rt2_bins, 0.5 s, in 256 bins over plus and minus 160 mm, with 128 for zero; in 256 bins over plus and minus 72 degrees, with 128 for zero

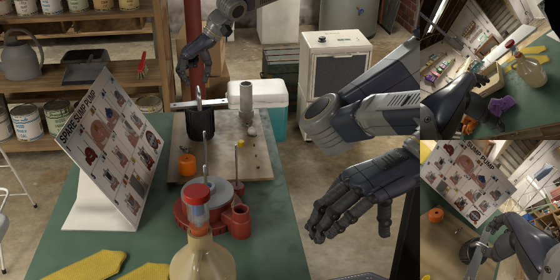R 482 -389 216, 0 0 -100, 100 -10 0, 36, tips 15 22 125, 23 72 126, 6 72 125, -10 41 66, -22 39 60. L 389 427 312, 26 8 -96, -96 1 -26, 96, tips 15 12 123, 21 -106 124, 4 -106 125, -13 -107 122, -28 -104 102. Base. Camera 670 916 789, -14 -85 -51, -98 19 -5

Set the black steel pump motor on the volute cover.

0 125 108 108 128 127 129 160 128 128 128 128 128 128 128 128 128 128 128 128 128 128 128 128 128 128 128 128 128 0 128 128 128 128 128 128 128 128 128 128 128 128 128 128 128 128 128 128
